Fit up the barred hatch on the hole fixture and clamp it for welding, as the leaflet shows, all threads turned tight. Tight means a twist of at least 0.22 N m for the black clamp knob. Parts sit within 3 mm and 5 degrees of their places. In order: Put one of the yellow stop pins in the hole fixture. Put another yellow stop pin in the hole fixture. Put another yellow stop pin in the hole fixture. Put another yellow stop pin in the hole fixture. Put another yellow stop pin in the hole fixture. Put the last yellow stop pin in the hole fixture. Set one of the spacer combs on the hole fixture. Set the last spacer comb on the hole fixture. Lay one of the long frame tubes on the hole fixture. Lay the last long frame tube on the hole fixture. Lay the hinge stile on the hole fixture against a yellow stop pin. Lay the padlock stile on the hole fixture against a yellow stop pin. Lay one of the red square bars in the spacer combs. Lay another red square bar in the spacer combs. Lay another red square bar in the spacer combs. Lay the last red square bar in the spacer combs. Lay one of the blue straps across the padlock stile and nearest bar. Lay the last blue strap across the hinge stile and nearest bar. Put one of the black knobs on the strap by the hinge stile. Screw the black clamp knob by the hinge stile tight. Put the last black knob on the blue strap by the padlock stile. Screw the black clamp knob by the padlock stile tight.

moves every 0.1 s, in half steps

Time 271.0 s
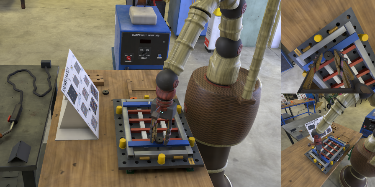C531 R537707500500600499409501542044e582563561

R502496503500456500500
R501496502498418501500
R502496503498400501500
R502496503500396500500
R502496503500396500500
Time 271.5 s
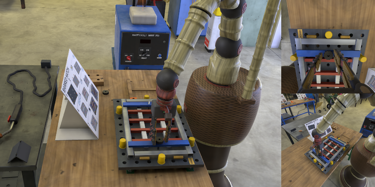C531 R537706500500600499404500472044e582563561

R501496502500398500500
R501496502500398500500
R502496503499396498500
R502496503499396498500
R500496503498398501500
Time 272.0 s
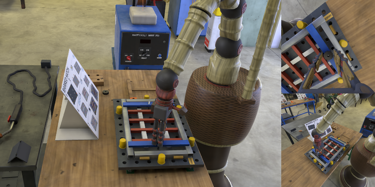C531 R537706500501600499470500405044e582563561

R501498502498398501500
R502498503500396500500
R501496502500396500500
R501496502500396500500
R501496502500398500500
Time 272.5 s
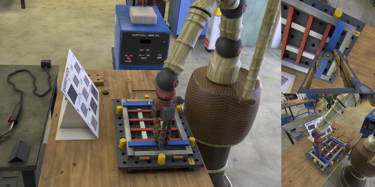C531 R537707500500600500562500422044e582563561

R502496503500398500500
R501496502497396500500
R501496502497396500500
R502496503500398500500
R502496503500398500500
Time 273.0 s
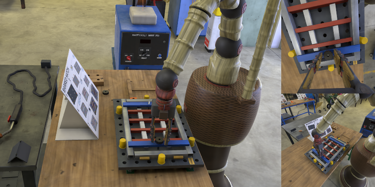C531 R537706500501600499600500508044e582563561

R501498502498396501500
R501496502498396501500
R504496502500398500500
R503496500500398500500
R501498502498396501500
